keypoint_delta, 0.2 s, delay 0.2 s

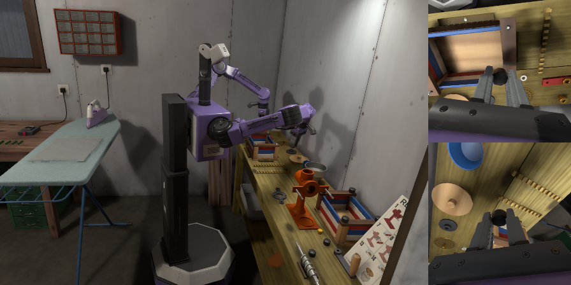R 474 601 1493, -15 98 15, -72 -1 -69, 25. L 334 595 1799, 0 100 0, 19 0 98, 25. Base. Camera 760, 1 38 93, 100 -4 0

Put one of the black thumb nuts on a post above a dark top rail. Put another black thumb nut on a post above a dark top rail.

R458500606465500474513501500 L500500502495501474505500523
